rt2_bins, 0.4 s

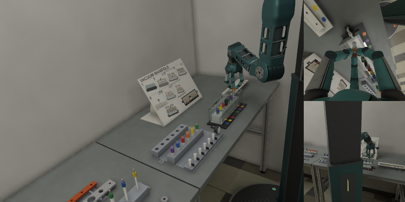R 122 -345 129, 0 0 -100, 19 98 0, 10, tips 0 -13 152, 12 7 152, -12 7 151. Base. Camera 539 899 674, 5 -91 -41, -99 2 -15

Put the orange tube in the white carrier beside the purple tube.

0 128 128 120 128 128 128 255 128 128 128 128 128 128 128 128 128 128 128 128
